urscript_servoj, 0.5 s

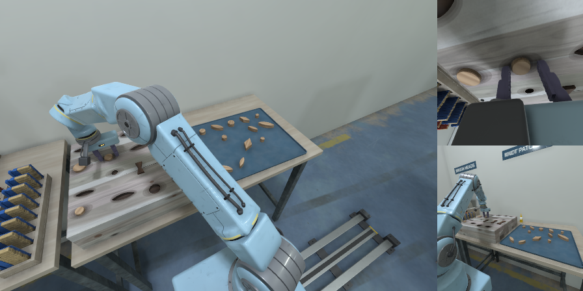R joints -22 46 15 69 -34 78 16, 607 311 115, 1 0 -100, 0 -100 0, 41. Torso joints 399. Base. Camera 13 148 629, 63 -32 -71, -45 -89 0
servoj([-0.3857, 0.8085, 0.2600, 1.2038, -0.5988, 1.3529, 0.2745])
rq_move(108)
set_torso([0.399])
set_base([0.000, 0.000, 0.0000])

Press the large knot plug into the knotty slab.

servoj([-0.3332, 0.7520, 0.2563, 1.2282, -0.5945, 1.3890, 0.2170])
rq_move(84)
